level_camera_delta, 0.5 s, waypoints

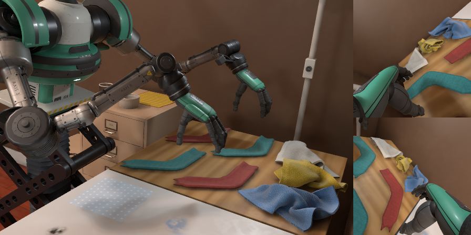R 81 366 867, 0 100 -1, 98 0 -17, 85, tips 15 -3 124, 21 97 126, 4 97 125, -12 97 122, -28 97 106. L 270 368 1178, 0 100 0, -85 0 53, 83, tips 15 2 125, 21 -97 126, 4 -95 125, -12 -96 122, -27 -92 108. Base. Camera 670, 2 33 94, 100 -7 0

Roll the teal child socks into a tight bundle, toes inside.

R527519565501488500486t500513500i500493501m500495500r500497500l500498501 L523520500500506500488t500493500i500507500m500506500r500505500l499500501 B500500500
